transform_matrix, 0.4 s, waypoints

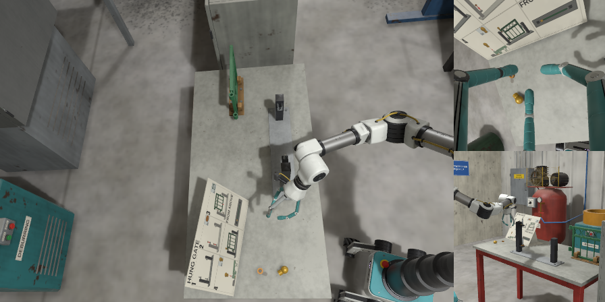R 663 -14 221, 37 43 -82, -54 -62 -57, 40, tips 0 -27 200, 23 13 200, -23 13 200. Base. Camera 579 310 1554, 23 -36 -90, -95 -30 -13
matrix: 0.757 -0.539 0.370 0.663 -0.654 -0.621 0.433 -0.014 -0.004 -0.570 -0.822 0.221; gripper: 0.040; thumb: 0.000 -0.027 0.200; index: 0.023 0.013 0.200; middle: -0.023 0.013 0.200
base: 0.000 0.000 0.000

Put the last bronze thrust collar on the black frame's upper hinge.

matrix: 0.666 -0.613 0.426 0.627 -0.746 -0.547 0.381 0.111 0.000 -0.571 -0.821 0.121
